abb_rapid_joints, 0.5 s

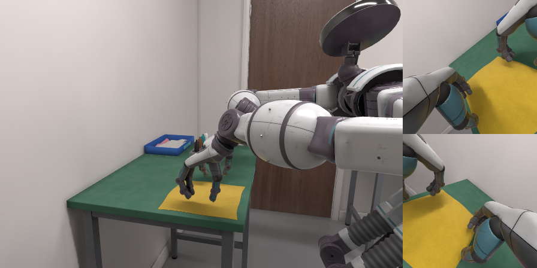R joints 117 18 -91 118 48 -90 90, 614 154 63, -1 0 -100, 98 18 -1, 53, tips 21 21 154, 30 95 155, 6 95 155. L joints 111 84 -86 129 -120 56 -136, 617 357 60, 1 0 -100, -99 17 -1, 54, tips 21 -21 153, 30 -95 154, 6 -95 154. Torso joints 371. Base. Camera 428 1098 413, 24 -95 -21, -97 -25 0
T_ROB_R: MoveAbsJ [116.5,18.4,-91.0,118.2,48.3,-89.5,89.6], vmax, fine, tool0;
T_ROB_R: g_MoveTo 53.2;
T_ROB_R: Set_thumb [21.1,21.2,153.6];
T_ROB_R: Set_index [29.6,94.6,154.9];
T_ROB_R: Set_middle [5.9,94.9,154.7];
T_ROB_L: MoveAbsJ [110.9,83.9,-85.9,128.8,-120.1,56.3,-136.2], vmax, fine, tool0;
T_ROB_L: g_MoveTo 53.9;
T_ROB_L: Set_thumb [20.9,-20.7,153.4];
T_ROB_L: Set_index [29.7,-94.9,154.5];
T_ROB_L: Set_middle [5.7,-95.0,154.4];
Set_torso [371.0];
Set_base [0.0,0.0,0.0];

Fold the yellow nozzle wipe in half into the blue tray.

T_ROB_R: MoveAbsJ [116.4,18.7,-91.0,118.3,48.1,-89.4,89.5], vmax, fine, tool0;
T_ROB_R: g_MoveTo 53.1;
T_ROB_R: Set_thumb [21.1,21.5,153.6];
T_ROB_R: Set_index [29.6,94.1,154.9];
T_ROB_R: Set_middle [6.0,94.4,154.8];
T_ROB_L: MoveAbsJ [110.7,83.7,-85.9,128.9,-120.4,56.3,-135.9], vmax, fine, tool0;
T_ROB_L: g_MoveTo 53.6;
T_ROB_L: Set_thumb [20.9,-20.8,153.4];
T_ROB_L: Set_index [29.5,-95.2,154.4];
T_ROB_L: Set_middle [5.7,-94.5,154.3];
Set_base [0.1,0.0,0.0];
